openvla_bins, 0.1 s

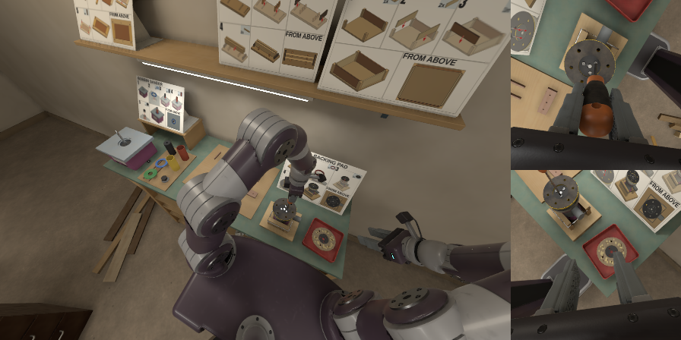R 381 224 576, -29 10 95, 87 -39 31, 44. L 158 110 728, 1 60 80, -17 79 -59, 33. Base. Camera 975, 0 -61 -80

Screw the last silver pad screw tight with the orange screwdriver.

128 128 128 128 128 128 119 128 128 129 128 106 98 1 128 128 128
